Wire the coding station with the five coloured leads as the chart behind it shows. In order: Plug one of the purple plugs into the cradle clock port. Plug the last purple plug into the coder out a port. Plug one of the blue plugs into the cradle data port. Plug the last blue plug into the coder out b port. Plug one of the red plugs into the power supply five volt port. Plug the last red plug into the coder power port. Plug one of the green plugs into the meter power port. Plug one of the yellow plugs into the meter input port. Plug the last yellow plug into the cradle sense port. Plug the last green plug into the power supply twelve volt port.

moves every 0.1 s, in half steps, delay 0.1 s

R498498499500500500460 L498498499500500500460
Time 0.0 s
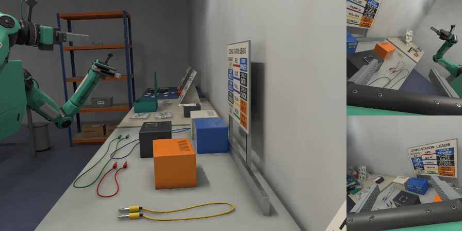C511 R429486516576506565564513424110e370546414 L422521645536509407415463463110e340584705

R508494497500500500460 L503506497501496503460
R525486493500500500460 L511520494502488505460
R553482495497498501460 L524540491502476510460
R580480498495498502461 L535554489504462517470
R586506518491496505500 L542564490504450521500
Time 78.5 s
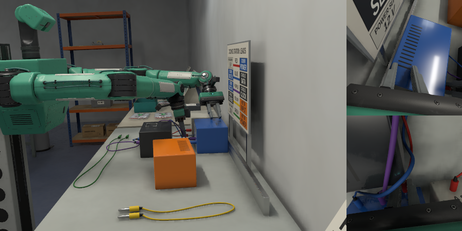C511 R511595617518598500501500600012e455528537 L547576616511575435401500484029e454530686

R502498501
hold
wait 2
R503500499
R504500500
R509500500
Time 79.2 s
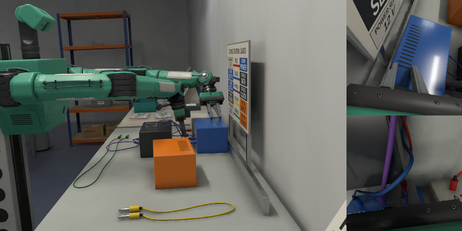C511 R511595618518598500501500600012e455528538 L547576616511575435401500484029e454530686

R511498500
R513498501
R511498500
R511498500
hold
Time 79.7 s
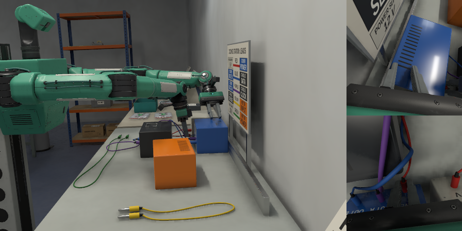C511 R514595617517598500501500600012e455528539 L547576616511575435401500484029e454530686

hold
hold
R506498501
R513498501
R519498502
R523498501
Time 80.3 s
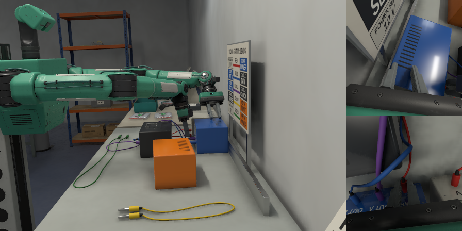C511 R515595617517599500501500600012e455528540 L547576616511575435401500484029e454530686

R528498501
R530498500
R528498501
R526498500
R526498500502500496500
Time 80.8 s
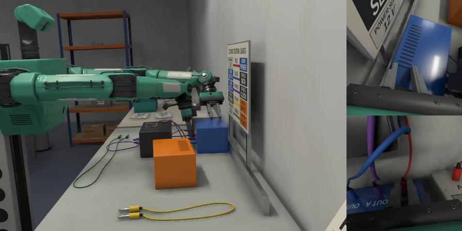C511 R519595617515599499501501600012e455529544 L547576616512575435401501483028e454530686

hold
hold
hold
R511498496
R501500492501500492517
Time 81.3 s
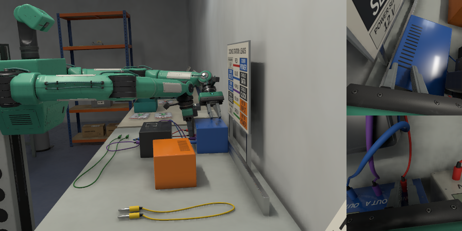C511 R519595617513599499501501600012e455530545 L547576616512575435401501483028e454530686

R500498491
L492532499
hold
R498498499 L494528499
R496478500 L494504499504500502500
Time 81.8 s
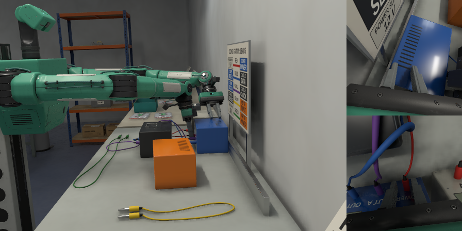C511 R519595616517599499501500600029e455529542 L547576616511575435401500483028e454530687

R487454501502502501500 L496478498501500498500
R465424506505510504500 L496452498
R438408512509522508500 L496432498
R418404519516532513500 L494436499
R407416523519538517500 L494450498
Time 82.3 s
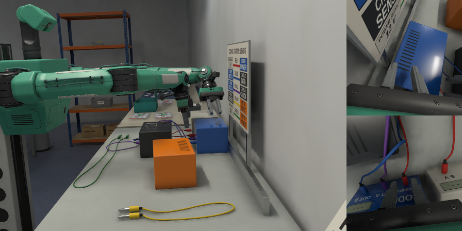C511 R513581618514599502509497600029e455521537 L547569616512575435401501483030e454526688

R404426526521542518500 L498466499
R403432528520544520500 L498476499
R398450530522546520500 L496488498
R392468532524546521500
R390486533523548523500
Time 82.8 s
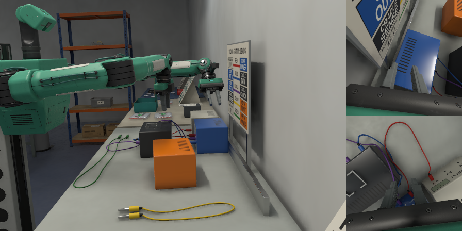C511 R488563625503599517546484587029e454515528 L547560617512575435401501483030e454522688

R390496533523548523500
R389504535524548521500
R389508535524548521500e498522475
R396524533524548521500
R404542530524546521500
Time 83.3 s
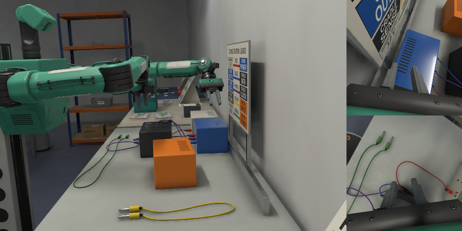C511 R461562634497593537580480556029e453519521 L547560616512575435401501483030e454522688

R411562529522546520500
R418574528522544520500
R421582527521542518500
R423584526519538517500
R439582524516532513500
